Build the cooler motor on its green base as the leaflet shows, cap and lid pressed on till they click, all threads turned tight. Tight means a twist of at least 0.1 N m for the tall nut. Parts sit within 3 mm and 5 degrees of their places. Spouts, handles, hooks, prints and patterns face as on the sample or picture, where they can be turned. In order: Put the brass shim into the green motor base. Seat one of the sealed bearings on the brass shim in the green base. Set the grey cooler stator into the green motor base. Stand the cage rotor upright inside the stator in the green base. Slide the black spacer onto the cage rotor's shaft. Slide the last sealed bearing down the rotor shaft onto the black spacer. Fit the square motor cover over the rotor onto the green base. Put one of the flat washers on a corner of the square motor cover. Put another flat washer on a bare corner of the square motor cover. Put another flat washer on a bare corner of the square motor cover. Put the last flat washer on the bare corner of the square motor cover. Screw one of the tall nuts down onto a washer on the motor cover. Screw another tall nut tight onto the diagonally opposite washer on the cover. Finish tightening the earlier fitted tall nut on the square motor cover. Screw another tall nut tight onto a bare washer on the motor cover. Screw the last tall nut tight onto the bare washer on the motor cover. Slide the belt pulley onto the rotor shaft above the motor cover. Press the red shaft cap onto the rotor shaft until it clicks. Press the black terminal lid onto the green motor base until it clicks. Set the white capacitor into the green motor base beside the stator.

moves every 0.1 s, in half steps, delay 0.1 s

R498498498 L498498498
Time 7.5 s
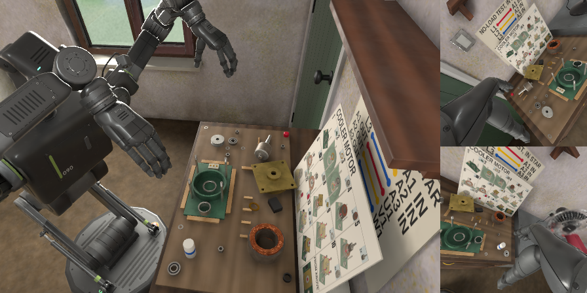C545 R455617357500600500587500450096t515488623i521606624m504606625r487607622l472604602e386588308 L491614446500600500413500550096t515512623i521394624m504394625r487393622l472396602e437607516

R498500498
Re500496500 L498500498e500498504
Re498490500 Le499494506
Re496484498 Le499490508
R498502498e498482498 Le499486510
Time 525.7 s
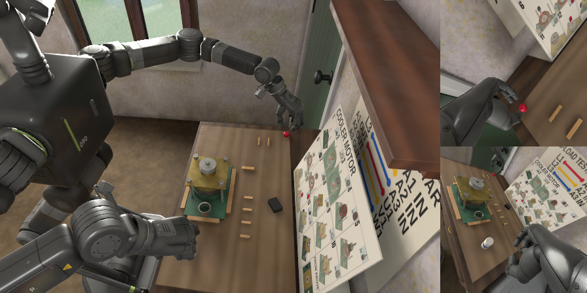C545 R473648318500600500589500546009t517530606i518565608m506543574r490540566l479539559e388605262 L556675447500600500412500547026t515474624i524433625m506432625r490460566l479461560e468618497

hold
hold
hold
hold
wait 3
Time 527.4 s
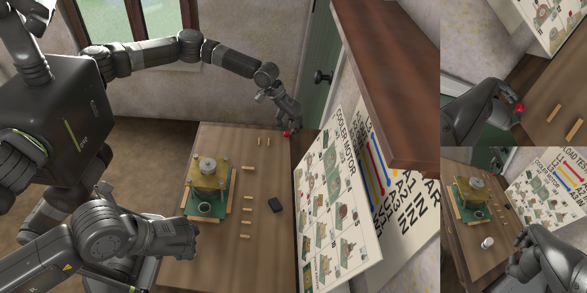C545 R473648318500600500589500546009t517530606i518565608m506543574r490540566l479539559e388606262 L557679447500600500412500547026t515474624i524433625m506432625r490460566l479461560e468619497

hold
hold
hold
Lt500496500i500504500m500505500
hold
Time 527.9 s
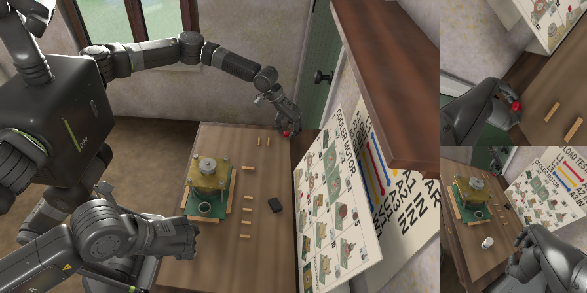C545 R473648318500600500589500546009t517530606i518565608m506543574r490540566l479539559e388606262 L556683447500600500412500547026t515474624i524433625m506432625r490460566l479461560e468620496

Li500505500
Lt500497500i500505500m500505500
Lt500497500i500505500m500505500
Li500505500m500505500
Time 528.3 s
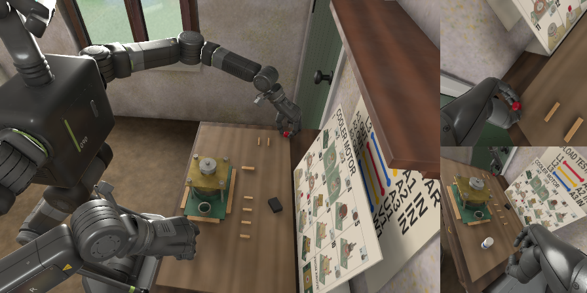C545 R473648318500600500589500546009t517530606i518565608m506543574r490540566l479539559e388606262 L556683447500600500412500547018t515470624i524437625m506437625r490460566l479461560e468620496

Lt501500500i500501500m500501500
Lt501492498i499503499m500503499r500500499l500500499
Lt502483495i499507497m500506497r500500497l500500497
Lt502478492i498510496m500509495
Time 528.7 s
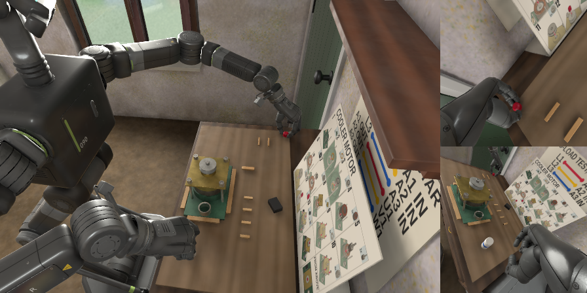C545 R473648318500600500589500546009t517530606i518565608m506543574r490540566l479539559e388606262 L556683447500600500412500547015t515470624i524440626m506440626r490460566l479461560e468620496

Lt502480493r500500497
Lt502480493i498512496m499510496r500500497l501500498
L500494500m499509496l501499498
L500488500t501484495i498511497m499508497r500500497l501499498
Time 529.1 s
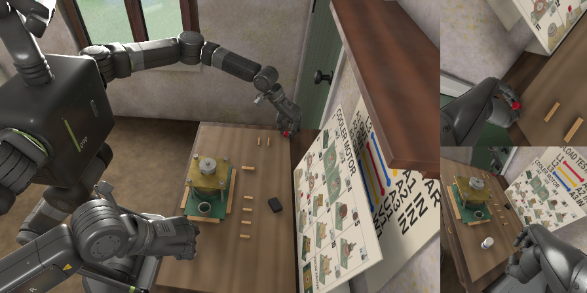C545 R473648318500600500589500546009t517530606i518565608m506543574r490540566l479539559e388606262 L556683447500600500412500547011t515467624i524440625m506442625r490460562l479461557e468620496

L498476499i498510497m500507497r500500497l500500498
L498468501t501483494l500500498
L498468501i498510496r500499497l500500498
hold
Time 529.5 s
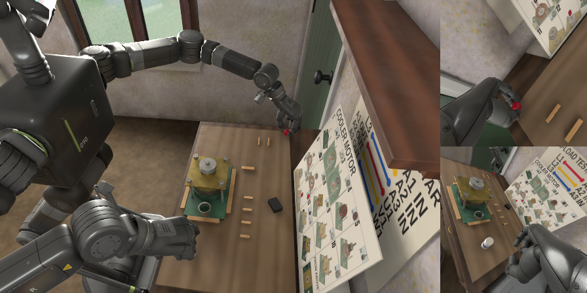C545 R473648318500600500589500546009t517530606i518565608m506543574r490540566l479539559e388606262 L557680447500600500412500547011t515467624i524441626m506442625r490460559l479460554e468619497

Lt502482494m500508497l500499498
L499498502i497511496r499499499
Lt502481493m500508496
L498494499t502480493m499509496r499499499l500499499
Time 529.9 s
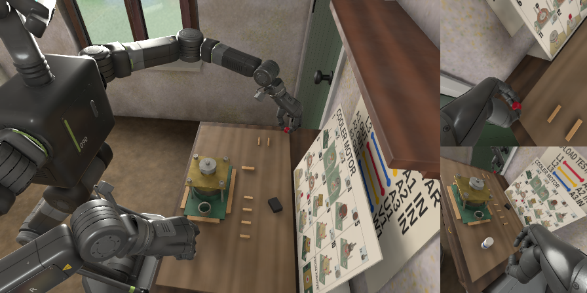C545 R473648318500600500589500546009t517530606i518565608m506543574r490540566l479539559e388606262 L556677447500600500412500547011t515467624i524441625m506442625r490459557l479459552e468618497

L491474495r500499499
L481452486
L456442466
L433450445e485466523
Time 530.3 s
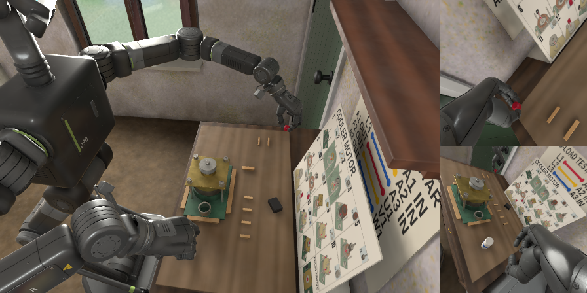C545 R473648318500600500589500546009t517530606i518565608m506543574r490540566l479539559e388606262 L556674446500600500412500547011t515467624i524441626m505442625r490458556l478458551e468616498

L418456430e486466519
L413460427499500502500e493468508
L413462427e497478503
L413464427e501480498
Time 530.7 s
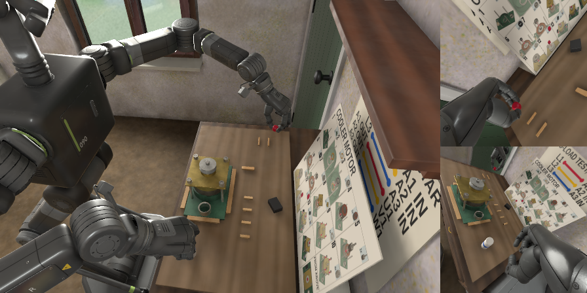C545 R473648318500600500589500546009t517530606i518565608m506543574r490540566l479539559e388605262 L543665435501600500412501547011t515467624i524441626m505442625r490458556l478458551e465610502

L415462429e504482493
L415460427e508476486
L413462427e513474479
L415462427
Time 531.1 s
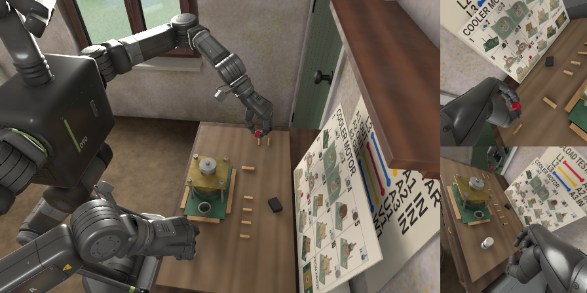C545 R473648318500600500589500546009t517530606i518565608m506543574r490540566l479539559e388606262 L524657419500600500411500547011t515467624i524441626m505442625r490458556l478458551e466606501

L415464429
L415462427
L415460427
L415462427
